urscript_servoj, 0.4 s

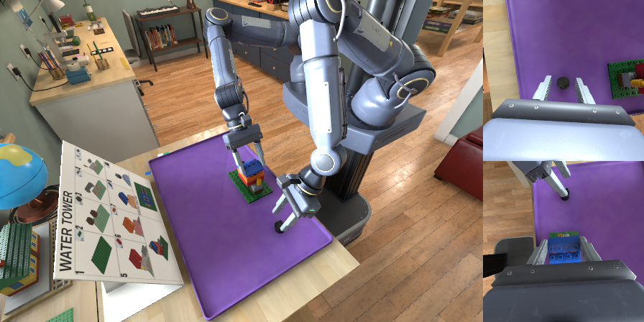R joints 13 71 47 94 122 -37 -32, 477 81 117, 1 55 -84, 100 -1 0, 62. L joints -25 64 -56 116 118 39 54, 490 257 62, 46 -11 -88, -23 -97 0, 47. Torso joints 534. Base. Camera 726 533 625, -31 -66 -69, -87 48 -7
servoj([0.2348, 1.2320, 0.8288, 1.6352, 2.1211, -0.6493, -0.5613]) # right
rq_move(110) # right
servoj([-0.4398, 1.1177, -0.9792, 2.0245, 2.0576, 0.6791, 0.9438]) # left
rq_move(145) # left
set_torso([0.534])
set_base([0.000, 0.000, 0.0000])

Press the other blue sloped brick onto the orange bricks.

servoj([0.2430, 1.2476, 0.8190, 1.6341, 2.1098, -0.6356, -0.5687]) # right
rq_move(136) # right
